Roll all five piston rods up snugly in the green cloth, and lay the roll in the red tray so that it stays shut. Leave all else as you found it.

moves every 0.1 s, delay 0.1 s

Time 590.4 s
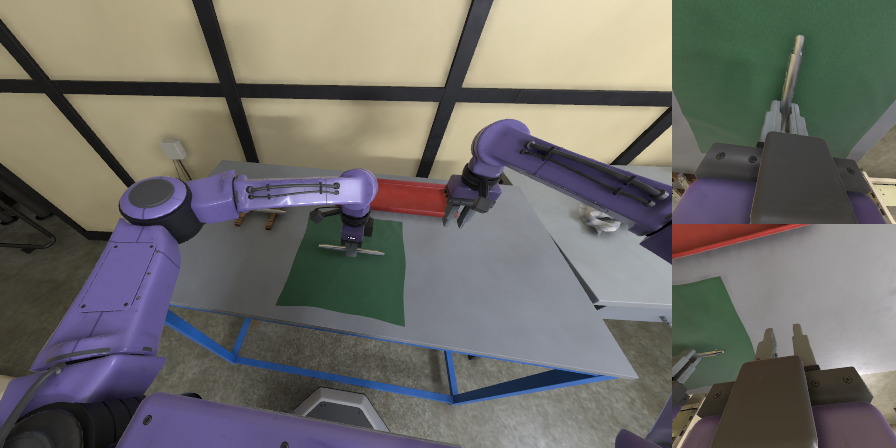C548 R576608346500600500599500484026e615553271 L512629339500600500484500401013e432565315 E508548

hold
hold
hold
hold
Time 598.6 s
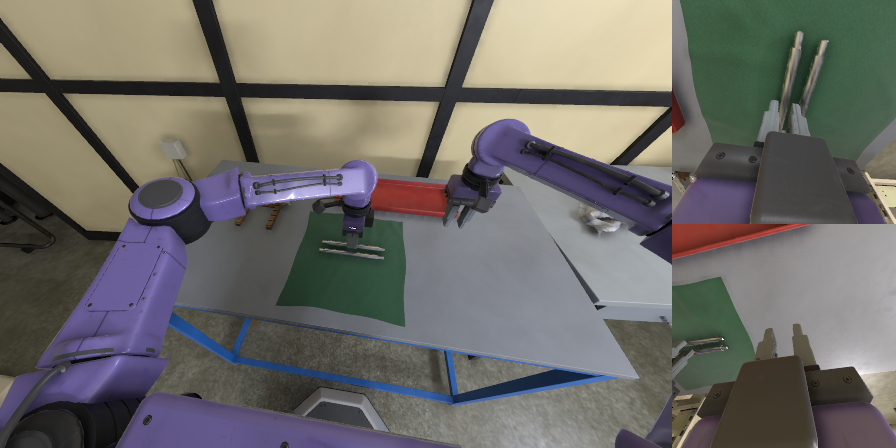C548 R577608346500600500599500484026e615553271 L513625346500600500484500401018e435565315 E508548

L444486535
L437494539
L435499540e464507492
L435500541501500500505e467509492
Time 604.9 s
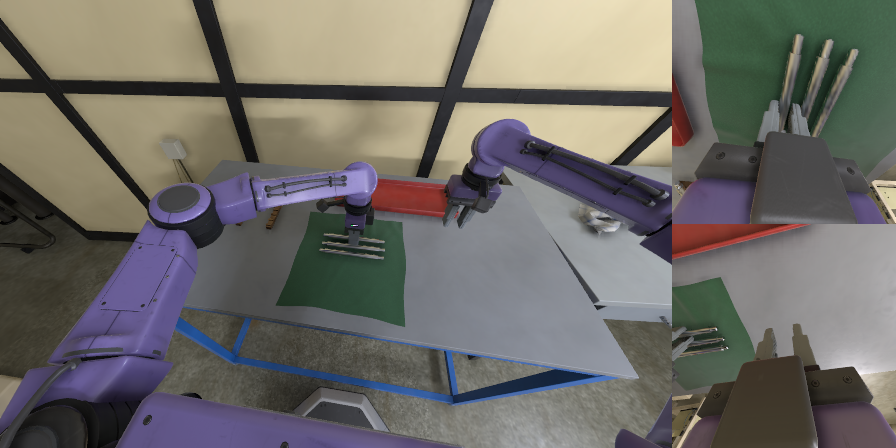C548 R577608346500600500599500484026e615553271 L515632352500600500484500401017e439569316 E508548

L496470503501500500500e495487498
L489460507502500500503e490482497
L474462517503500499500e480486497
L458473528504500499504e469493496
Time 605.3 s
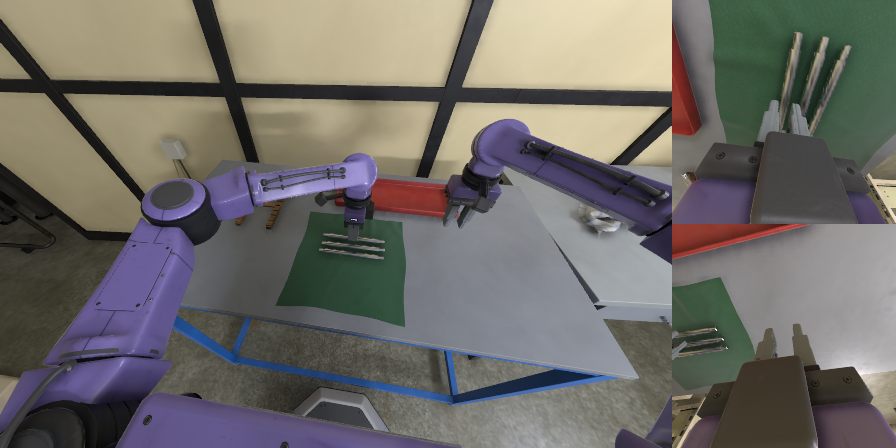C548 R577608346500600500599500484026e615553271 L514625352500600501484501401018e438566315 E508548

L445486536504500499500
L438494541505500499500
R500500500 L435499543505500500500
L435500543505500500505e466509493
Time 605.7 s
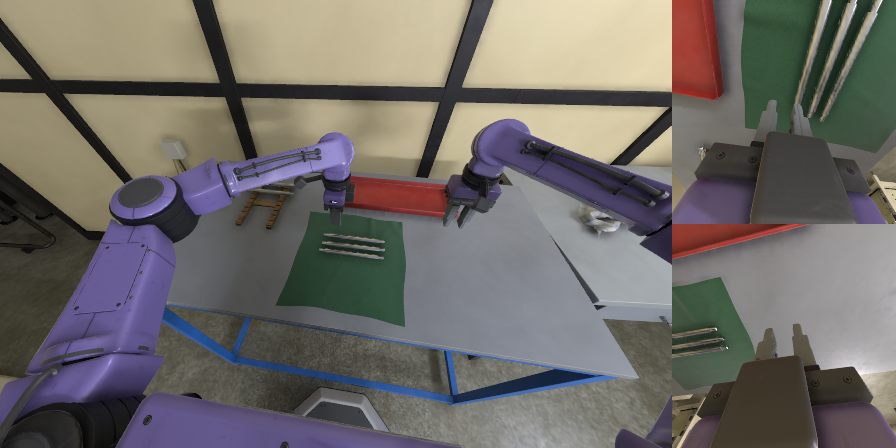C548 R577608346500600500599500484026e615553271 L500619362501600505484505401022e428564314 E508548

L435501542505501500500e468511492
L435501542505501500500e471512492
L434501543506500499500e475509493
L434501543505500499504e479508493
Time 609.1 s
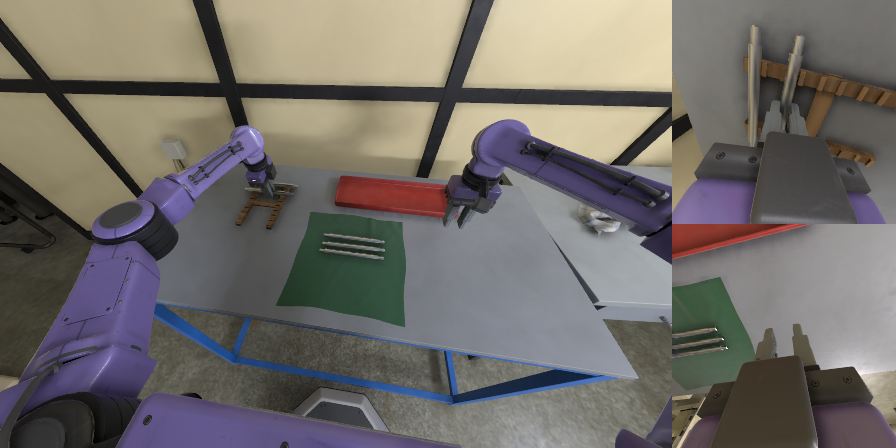C548 R577608345500600500599500484026e615553271 L444629403503598520484520403013e416575312 E508548

L513464492499500500500e500487499
L528468482497500501500e501488499
L544479472496500501500e501492500
L556491465495500501500
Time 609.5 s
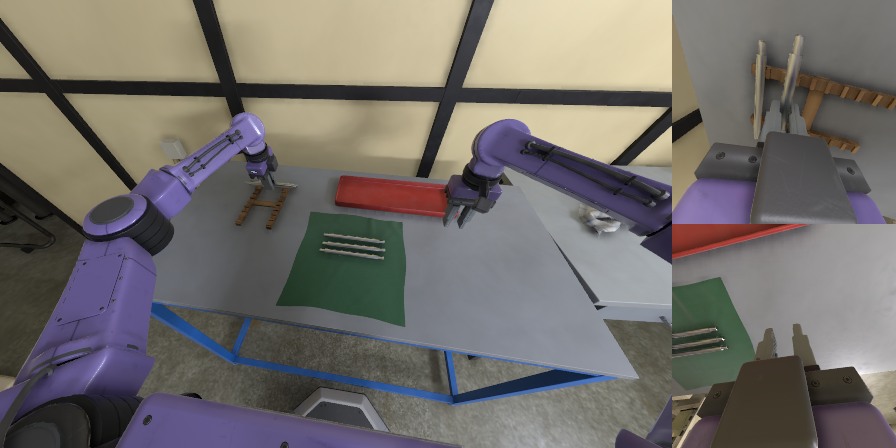C548 R577608345500600500599500484026e615553271 L448620400503598519484519403013e416571312 E508548

L562498462495500501500
L564501460494500501500
L564502460495500500500e515494505
L565502459495500500500e519495506
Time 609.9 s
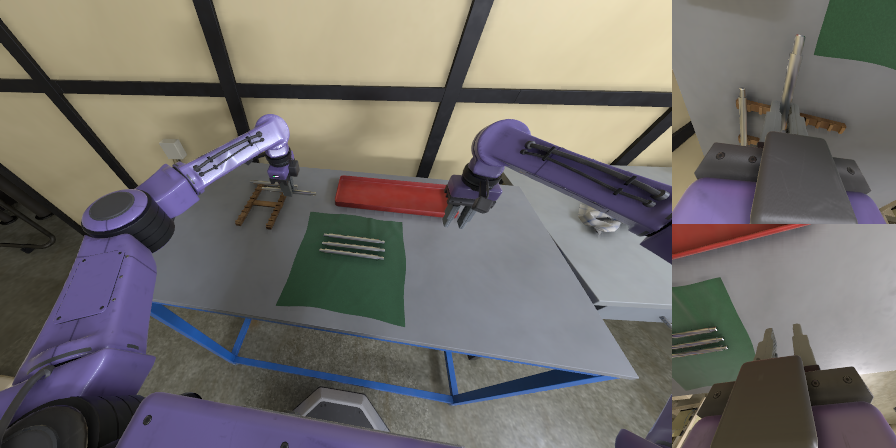C548 R577608345500600500599500484026e615553271 L466619389502599514484514402013e418569312 E508548

L564502459495500500500e521498506
L564502460495500501500
L564502460495500501500
L564502460495500501500
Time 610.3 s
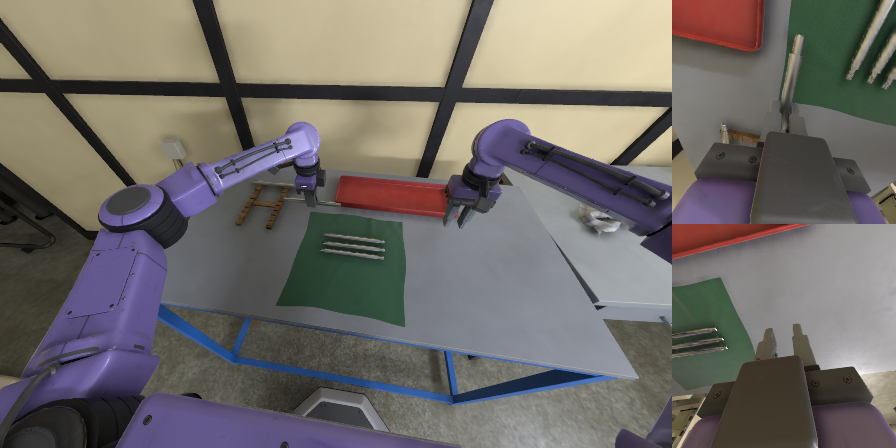C548 R577608345500600500599500484026e615553271 L486620377501600509484509402013e424568314 E508548

L564502460495500500500e536495505
L564504460495500500500e539498504
L560508462495500501500e541502503
L548519470495500501500
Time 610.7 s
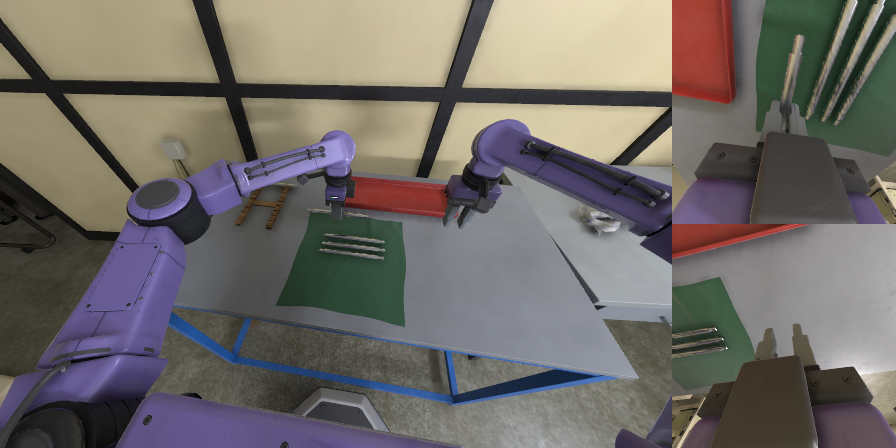C548 R577608345500600500599500484026e615553271 L505621365501600504484504401013e434566315 E508548

L532530480
L516532489
L507527495499500499510
L501517498500500499504
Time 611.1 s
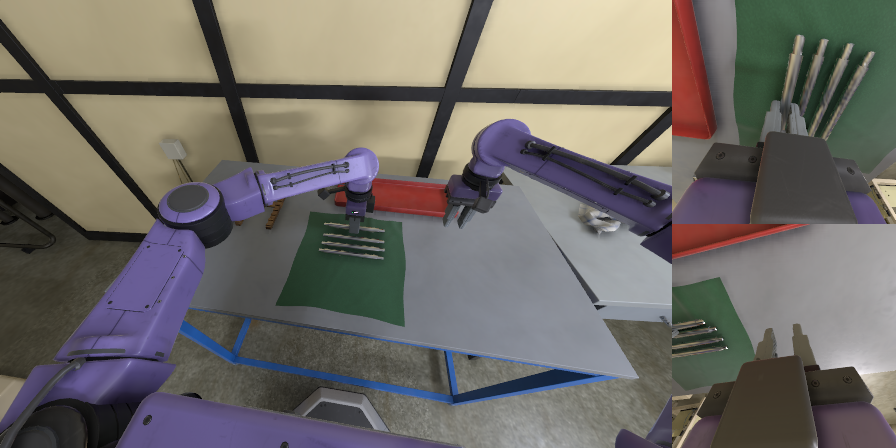C548 R577608345500600500599500484026e615553271 L515629359499600500484500401013e443569316 E508548

hold
hold
hold
hold
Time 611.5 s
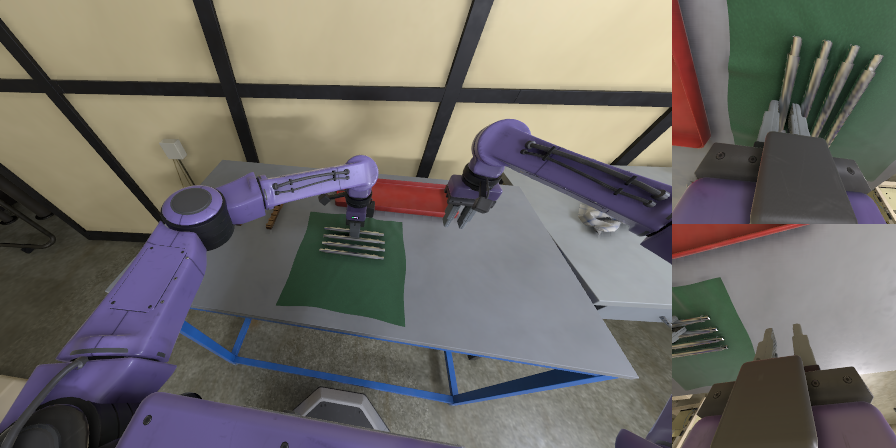C548 R577608345500600500599500484026e615553271 L516632358500600500484500401017e444570316 E508548

hold
hold
L500493500
L500485501
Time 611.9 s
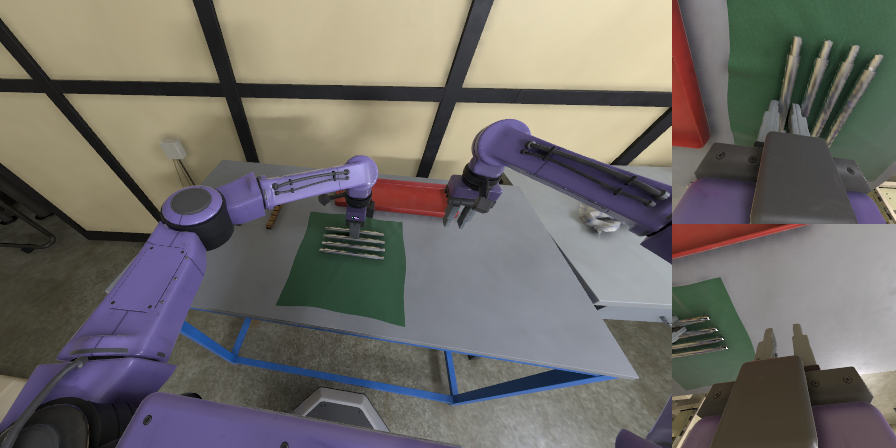C548 R577608345500600500599500484026e615553271 L516632358500600500484500401017e443571316 E508548

L496470503501500500500e496489499
L490460508503500500503
L474463518506501500500
L458473530509501500505
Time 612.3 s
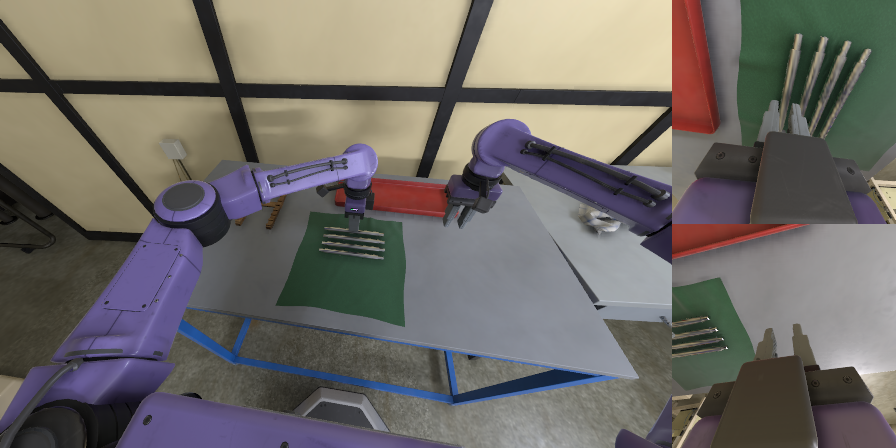C548 R577608345500600500599500484026e615553271 L514624360500600502484502401020e442568316 E508548

L445487539510500499500e459499497
L439495544510500499500e458505496
L436500545510500499500e460509496
L436501545510500499505e462509494
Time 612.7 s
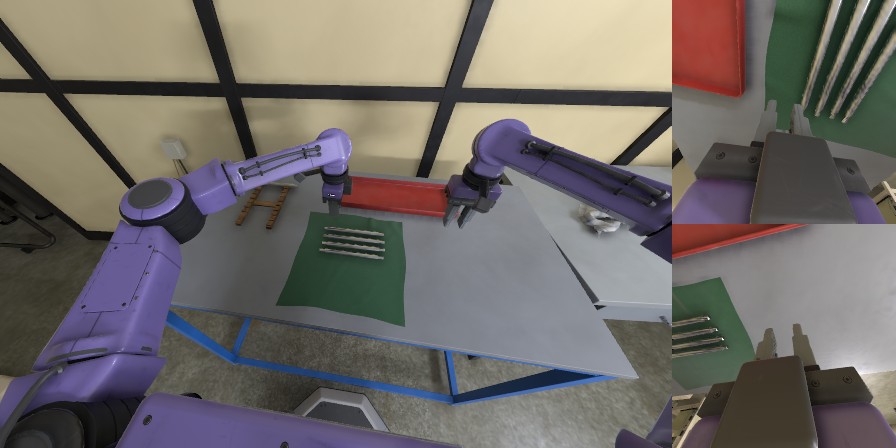C548 R577608345500600500599500484026e615553271 L499619371501599512484512402022e432566315 E508548

L436501545510500500500e464510492
L436501545511500500500
L435501546511500500500
L435501546511501499504
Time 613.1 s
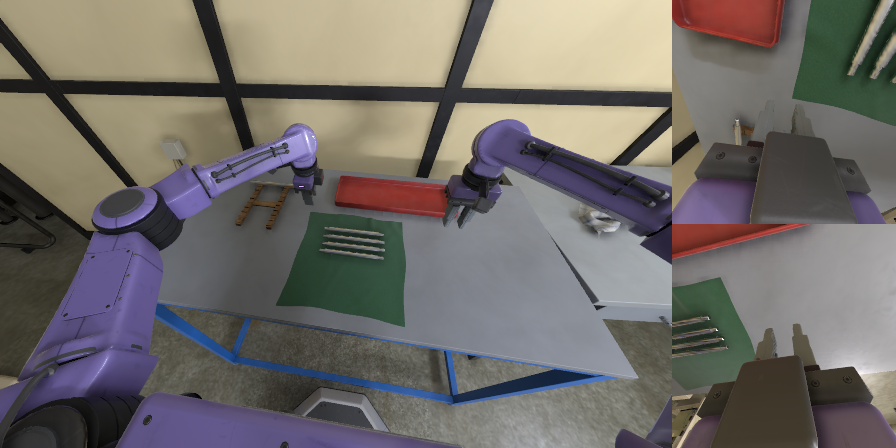C548 R577608345500600500599500484026e615553271 L480619385502597522484522404027e421569313 E508548

L435501545510500499500e478510493
L436501545510500499500e481510492
L439501543510500500500e487510495
L443501539510500500503e490507497
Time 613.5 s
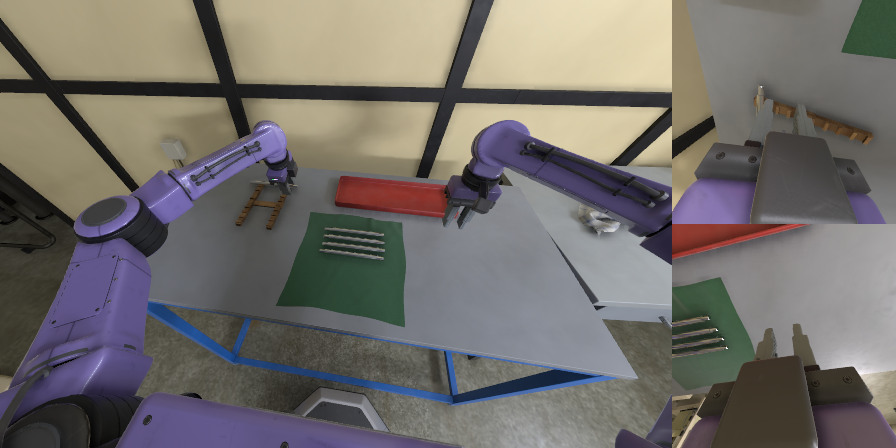C548 R577608345500600500599500484026e615553271 L460620399503595532484532407031e414571311 E508548

L455500532508500500500e494505497
L467500523506500500500e496506498
L481500513e499503500
L491500507
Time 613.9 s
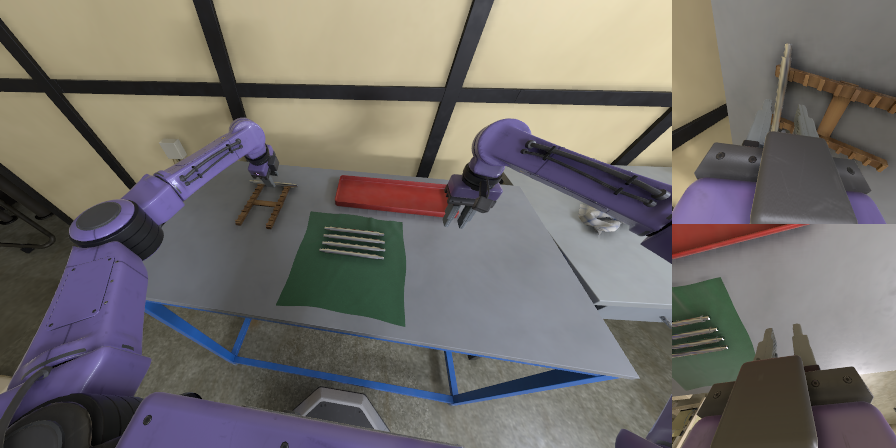C548 R577608345500600500599500484026e615553271 L446620409504592539484539410034e412573310 E508548

hold
hold
hold
hold
L500504501500500500497
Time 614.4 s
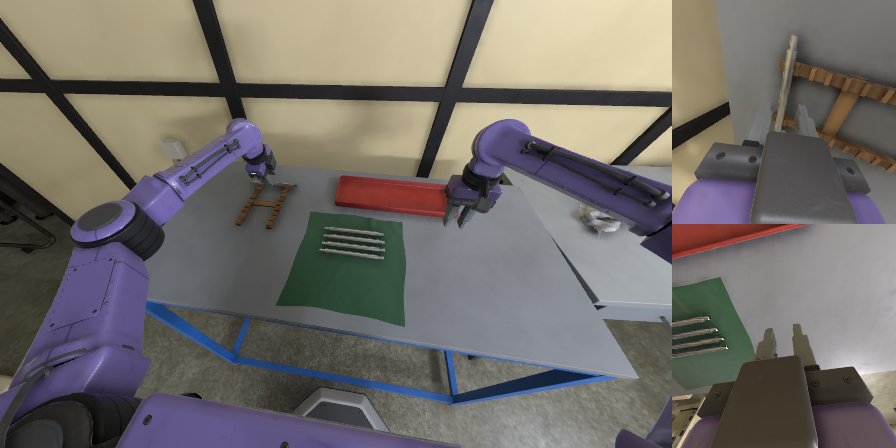C548 R577608345500600500599500484026e615553271 L445620410504591540484540410034e412573310 E508548

L501509504500500500493
L501518509
L501524513
L501524513500499500500
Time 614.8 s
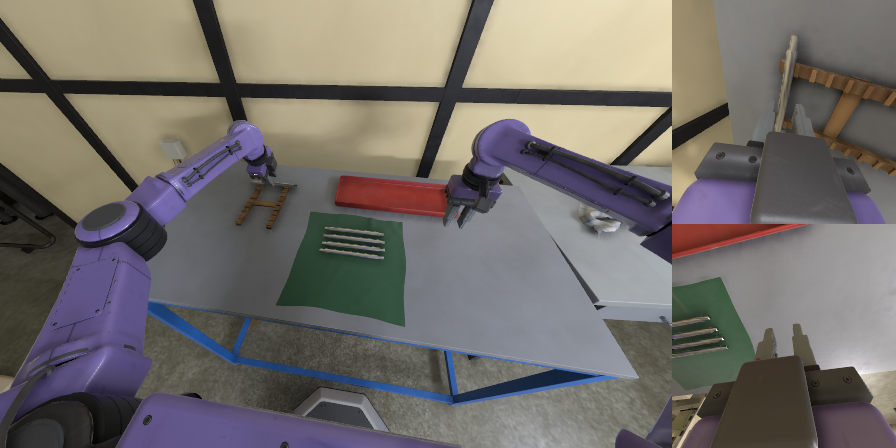C548 R577608345500600500599500484026e615553271 L445622411504591540484540410027e413574311 E508548

L501520511
L501512507
L500506503501500500497
hold
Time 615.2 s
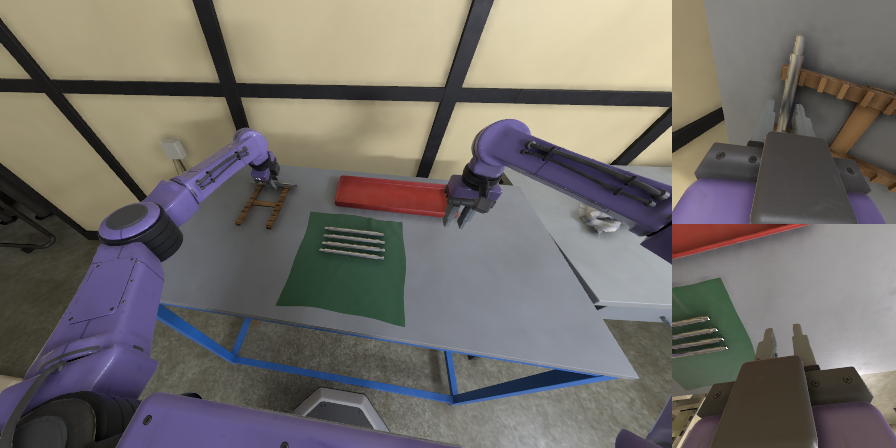C548 R577608345500600500599500484026e615553271 L445628415503592540484540410027e418577312 E508548

L499501500500500500482
hold
hold
hold
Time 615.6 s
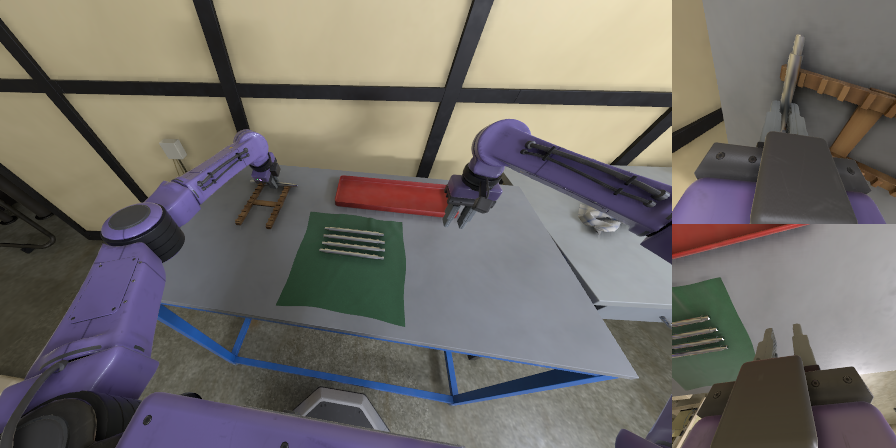C548 R577608345500600500599500484026e615553271 L445629415504591540484540410013e418577313 E508548

L500499500
L500494500
L501486499
L506473496499500500500
L513464490497500501500e502485500
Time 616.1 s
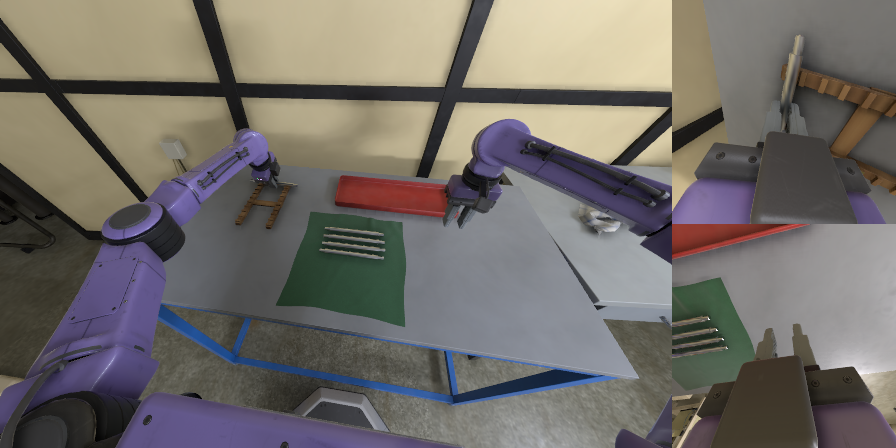C548 R577608345500600500599500484026e615553271 L445628415503592540484540410013e419576312 E508548

L529468479494500501500e504486501
L544479469492500501500e504490500
L556491462491500501500e506493501
L561498458490500502500e512494503
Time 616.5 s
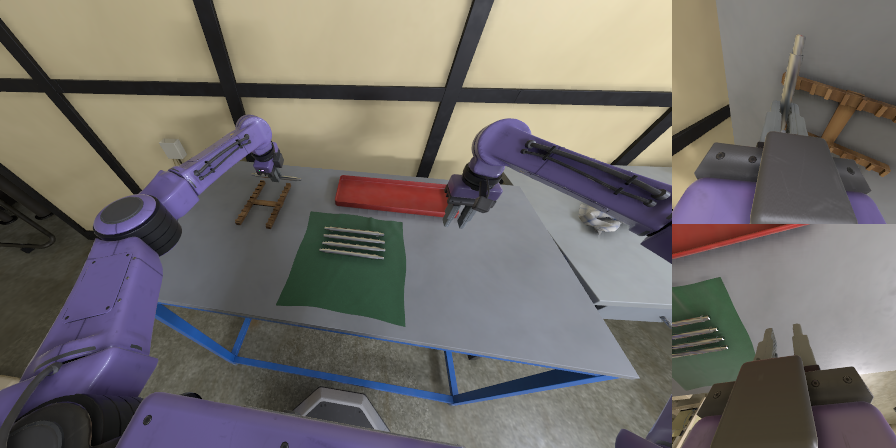C548 R577608345500600500599500484026e615553271 L452619410503593536484536408013e419572313 E508548

L563501456490500502500e515495504
L564501455490500502500
L564502455490500502500
L564502455490500501500
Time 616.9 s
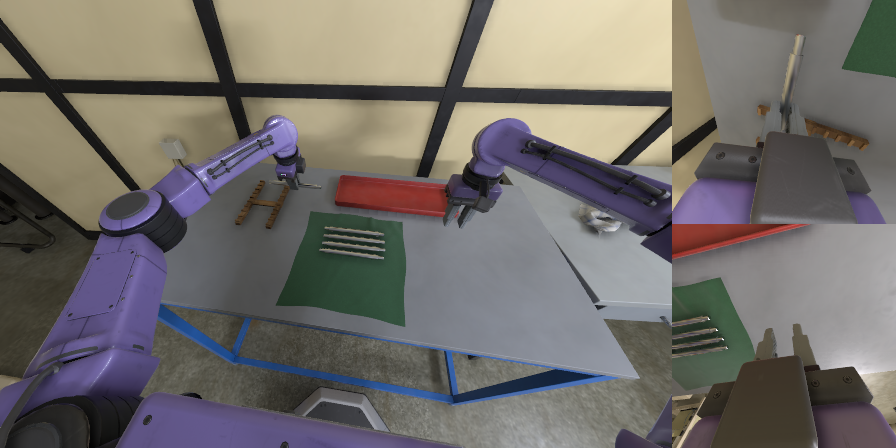C548 R577608345500600500599500484026e615553271 L470619398501596527484527405013e422571314 E508548

L564502455490499501500e530495505
L563502455490499501500e535496506
L564502455490500502500e539497504
L563502456490500502500e541497502
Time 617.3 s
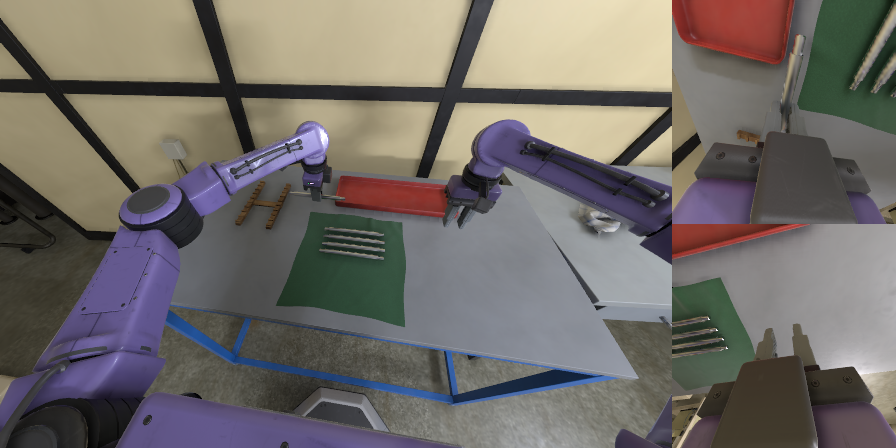C548 R577608345500600500599500484026e615553271 L490620384499599517484516403013e431569315 E508548

L563504456490500502500
L560508458490500501500
L547519466492500501500
L532529477494500501500
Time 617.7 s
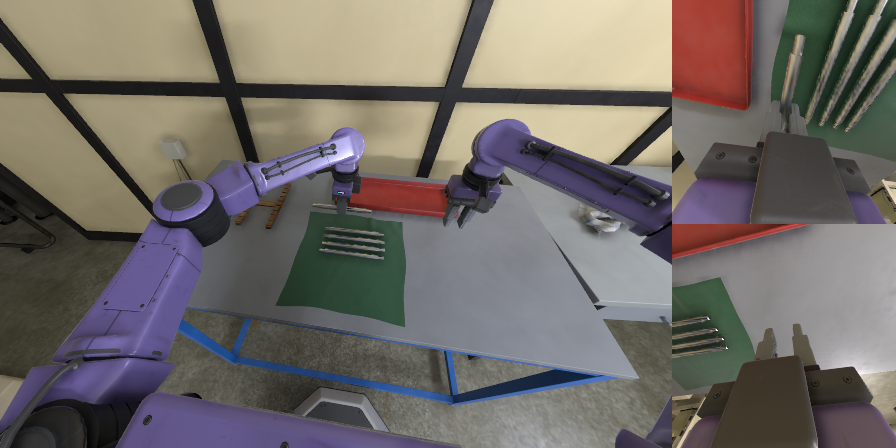C548 R577608345500600500599500484026e615553271 L509621371497600506484506401013e444568316 E508548

L517531487e515518500
L507527494498500500510e506517500
L502517498499500499504e502512501
hold
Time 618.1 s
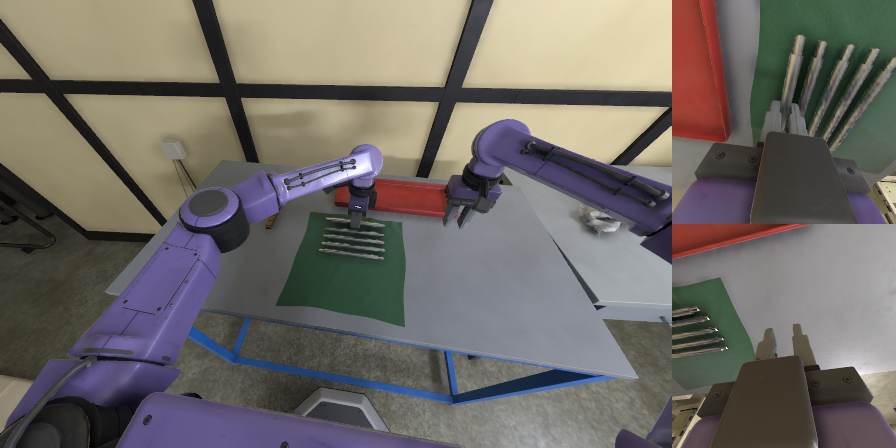C548 R577608345500600500599500484026e615553271 L517630365496600501484500401022e451572315 E508548

L500504500500500500500
hold
hold
hold
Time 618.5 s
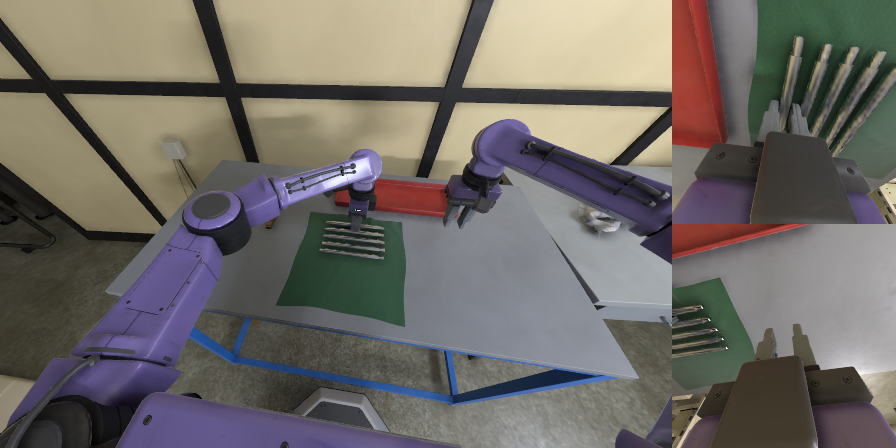C548 R577608345500600500599500484026e615553271 L517632365497600501484500401017e451573315 E508548

L500494500
L500488500500498500500
L499480500500492500500
L497476501500485500500
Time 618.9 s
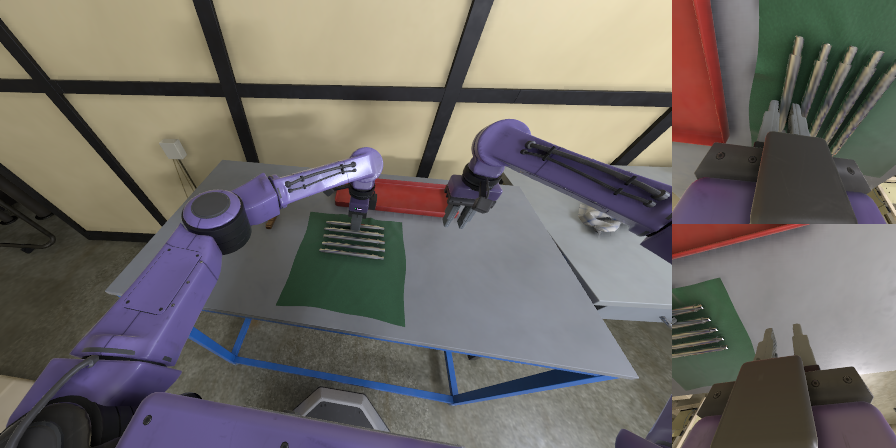C548 R577608345500600500599500484026e615553271 L517630365496600501485500401017e451572315 E508548

L494479503500479499500
L490486505500476499500
L487493507500474499500
L485498509500474500503e492497500
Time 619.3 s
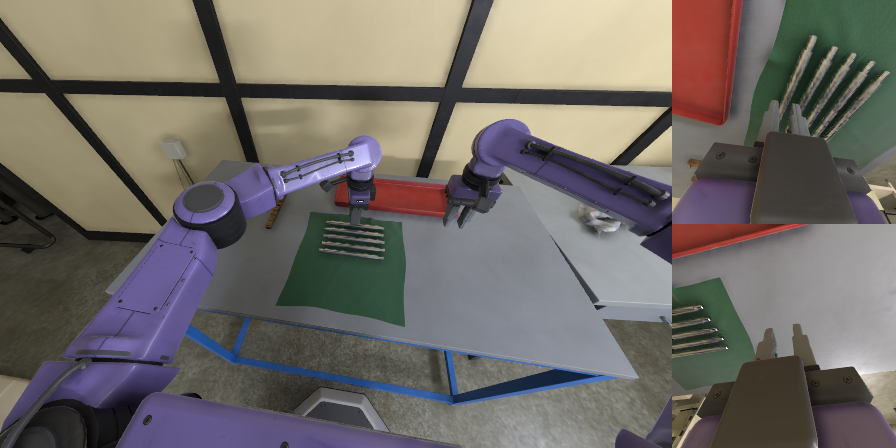C548 R577608345500600500599500484026e615553271 L515624366497600500505500400017e450568315 E508548

L484501510501474500500e492498501
R499500500 L483503510501474500500e490501501
R496501503 L483503510501474500500
R491503508 L482503510500474499500
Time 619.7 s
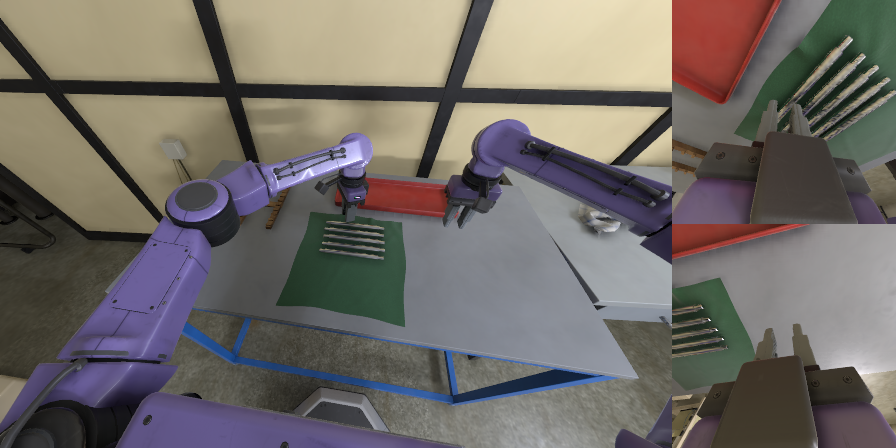C548 R577608345500600500599500484026e615553271 L510624369497600500533501405020e448567315 E508548

R483507515 L482503510500474499500
R476511522 L482503511500474499500
R470513526e473505527 L482503511500474499503
R467514529e469507529 L482503511500475500500
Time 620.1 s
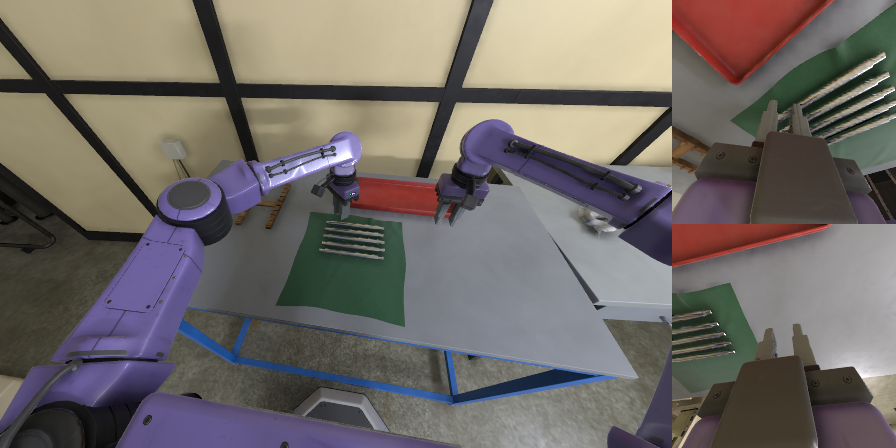C548 R572610350500600499599500484026e612553275 L505625372498600499557501418020e444566316 E508548

R466514529e467510529 L482503510501475500500
R466514530 L482503510501475500500
R466515530 L482503510501474499500
R466515530 L482503510500474499500
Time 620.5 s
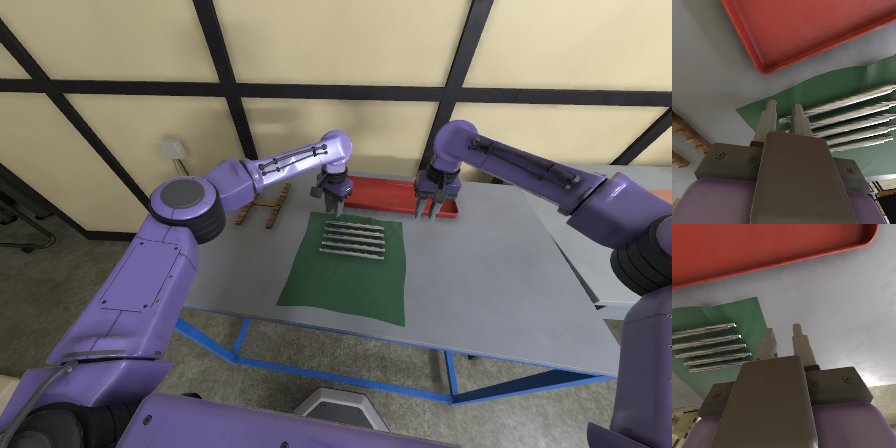C548 R562614359500600499599500484026e602555284 L500626375499600500577501436023e442565315 E508548

R467516529 L482503511500474499500
R469519527 L482503511500474500503e494503500
R475524522 L483503511500474500500e494502499
R481530516 L484504509500475500500e494501499
